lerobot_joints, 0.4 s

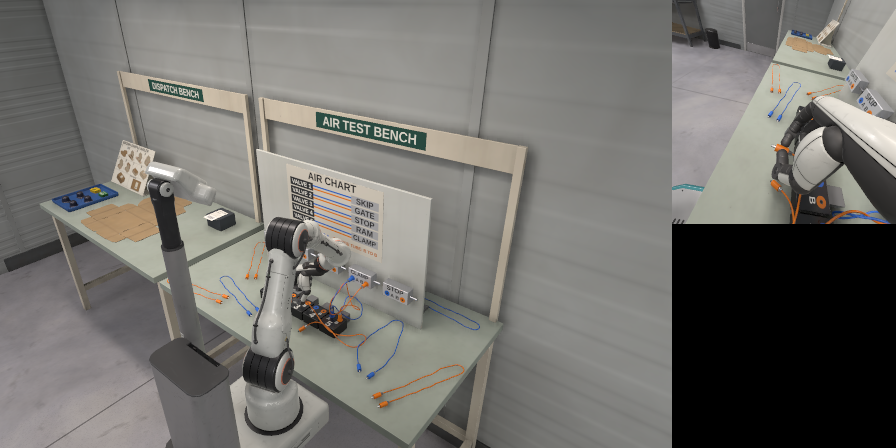R joints -17 20 111 31 71 -105, 441 298 984, -37 6 -93, 18 98 -1, 0, tips 26 51 155, 26 79 157, 9 64 89, -15 61 80, -32 60 72. Torso joints 547. Base. Camera -537 -763 2063, 67 57 -46, 64 -77 -2
{"j1.pos": -17.2, "j2.pos": 19.7, "j3.pos": 111.0, "j4.pos": 30.5, "j5.pos": 71.2, "j6.pos": -105.1, "grip.pos": 0, "thumb_x.pos": 25.6, "thumb_y.pos": 51.2, "thumb_z.pos": 154.9, "index_x.pos": 26.2, "index_y.pos": 79.3, "index_z.pos": 156.9, "middle_x.pos": 9.2, "middle_y.pos": 63.8, "middle_z.pos": 88.8, "ring_x.pos": -14.6, "ring_y.pos": 61.1, "ring_z.pos": 79.6, "little_x.pos": -31.6, "little_y.pos": 59.8, "little_z.pos": 72.4, "t1.pos": 547.5, "forward.pos": 0.0, "left.pos": 0.0, "turn_left.pos": 0.0}

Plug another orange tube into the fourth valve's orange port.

{"j1.pos": -16.9, "j2.pos": 19.2, "j3.pos": 108.2, "j4.pos": 28.4, "j5.pos": 74.2, "j6.pos": -103.6, "grip.pos": 0, "thumb_x.pos": 25.9, "thumb_y.pos": 64.3, "thumb_z.pos": 147.8, "index_x.pos": 28.0, "index_y.pos": 66.3, "index_z.pos": 150.0, "middle_x.pos": 9.2, "middle_y.pos": 64.8, "middle_z.pos": 87.8, "ring_x.pos": -14.5, "ring_y.pos": 61.9, "ring_z.pos": 77.3, "little_x.pos": -31.6, "little_y.pos": 59.8, "little_z.pos": 71.3, "t1.pos": 547.5, "forward.pos": 0.1, "left.pos": 0.1, "turn_left.pos": 0.0}
